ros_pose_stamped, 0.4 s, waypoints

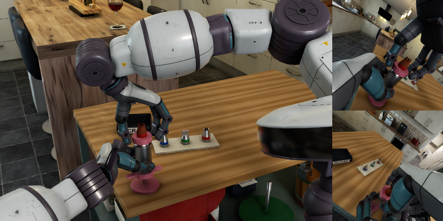R 696 101 162, -1 2 -100, 11 -99 -2, 61, tips 21 18 153, 30 98 154, 6 99 154. L 696 107 84, 22 -86 -47, -97 -25 0, 39, tips 22 -26 153, 30 -85 155, 6 -85 154. Camera -120 368 647, 83 -34 -44, -39 -92 -3
right_pose: {position: {x: 0.6956, y: 0.1007, z: 0.1622}, orientation: {x: -0.999, y: -0.053, z: 0.003, w: 0.012}}
right_gripper: {position: 0.0605}
right_thumb: {thumb_x: 0.0214, thumb_y: 0.0175, thumb_z: 0.1529}
right_index: {index_x: 0.0300, index_y: 0.0983, index_z: 0.1543}
right_middle: {middle_x: 0.0059, middle_y: 0.0987, middle_z: 0.1543}
left_pose: {position: {x: 0.6956, y: 0.1074, z: 0.0842}, orientation: {x: 0.679, y: -0.522, z: 0.408, w: 0.317}}
left_gripper: {position: 0.0388}
left_thumb: {thumb_x: 0.0215, thumb_y: -0.0258, thumb_z: 0.1532}
left_index: {index_x: 0.0296, index_y: -0.0847, index_z: 0.1546}
left_middle: {middle_x: 0.0064, middle_y: -0.0853, middle_z: 0.1539}

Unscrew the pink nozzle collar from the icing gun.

right_pose: {position: {x: 0.6936, y: 0.0995, z: 0.1631}, orientation: {x: -0.919, y: 0.395, z: 0.004, w: 0.006}}
right_gripper: {position: 0.0527}
right_thumb: {thumb_x: 0.0214, thumb_y: 0.0221, thumb_z: 0.1529}
right_index: {index_x: 0.0300, index_y: 0.0937, index_z: 0.1543}
right_middle: {middle_x: 0.0058, middle_y: 0.0941, middle_z: 0.1543}
left_pose: {position: {x: 0.6956, y: 0.1072, z: 0.0845}, orientation: {x: 0.678, y: -0.522, z: 0.409, w: 0.317}}
left_gripper: {position: 0.0237}
left_thumb: {thumb_x: 0.0232, thumb_y: -0.0579, thumb_z: 0.1443}
left_index: {index_x: 0.0293, index_y: -0.0635, index_z: 0.1482}
left_middle: {middle_x: 0.0069, middle_y: -0.0737, middle_z: 0.1502}
